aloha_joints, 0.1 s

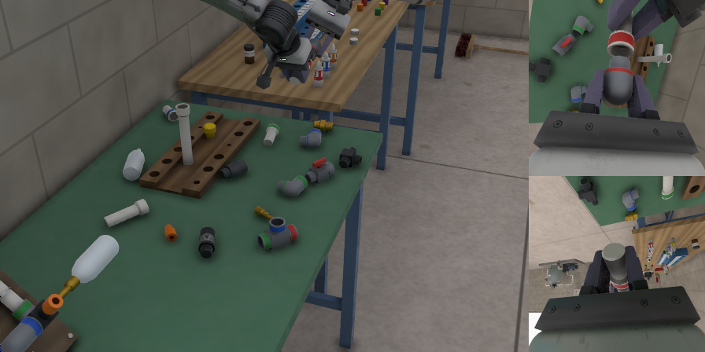R joints 39 62 -78 106 92 -61 86, 334 -273 1108, -28 44 -85, -80 -60 -4, 25. L joints 25 5 -81 104 16 -61 55, 275 -200 1136, 20 -65 -74, -60 -68 43, 34. Torso joints 702. Base. Camera 1594 -946 1730, -77 35 -53, 43 90 -3
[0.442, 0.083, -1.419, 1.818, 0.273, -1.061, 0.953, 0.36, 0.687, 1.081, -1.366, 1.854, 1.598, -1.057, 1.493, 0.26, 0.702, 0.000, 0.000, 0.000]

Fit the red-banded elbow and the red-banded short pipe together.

[0.442, 0.084, -1.419, 1.818, 0.273, -1.061, 0.953, 0.00, 0.684, 1.086, -1.367, 1.885, 1.582, -1.049, 1.530, 0.00, 0.702, 0.000, 0.000, 0.000]
